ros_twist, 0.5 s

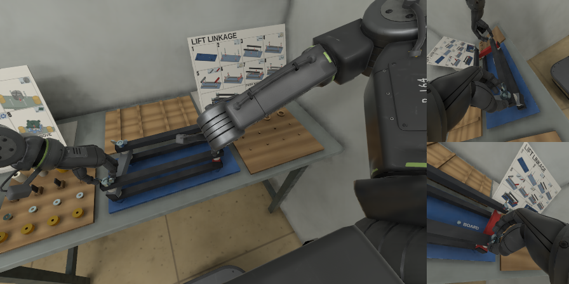R 436 -144 123, -1 1 -100, 92 -39 -2, 25, tips 12 19 105, 20 56 105, 5 56 105, -8 34 56, -18 33 50. L 438 153 125, 0 2 -100, -20 98 2, 23, tips 13 -21 105, 20 -57 106, 5 -57 105, -8 -34 55, -18 -33 50. Base. Head -20 50. Camera 126 -25 540, 60 -22 -77, -34 -94 0

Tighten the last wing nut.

right_twist: {linear: {x: 0.002, y: -0.007, z: 0.002}, angular: {x: -0.01, y: -0.02, z: -0.93}}
right_gripper: {position: 0.011}
right_thumb: {thumb_x: 0.002, thumb_y: 0.007, thumb_z: -0.001}
right_index: {index_x: 0.000, index_y: 0.000, index_z: 0.000}
right_middle: {middle_x: 0.000, middle_y: 0.000, middle_z: 0.000}
right_ring: {ring_x: 0.000, ring_y: 0.000, ring_z: 0.000}
right_little: {little_x: 0.000, little_y: 0.000, little_z: 0.000}
left_twist: {linear: {x: -0.003, y: -0.006, z: 0.001}, angular: {x: 0.00, y: 0.01, z: -1.90}}
left_gripper: {position: 0.021}
left_thumb: {thumb_x: 0.000, thumb_y: 0.000, thumb_z: 0.000}
left_index: {index_x: 0.000, index_y: 0.000, index_z: 0.000}
left_middle: {middle_x: 0.000, middle_y: 0.000, middle_z: 0.000}
left_ring: {ring_x: 0.000, ring_y: 0.000, ring_z: 0.000}
left_little: {little_x: 0.000, little_y: 0.000, little_z: 0.000}
cmd_vel: {linear: {x: 0.000, y: 0.000}, angular: {z: 0.000}}
head: {pan: 0.00, tilt: 0.00}
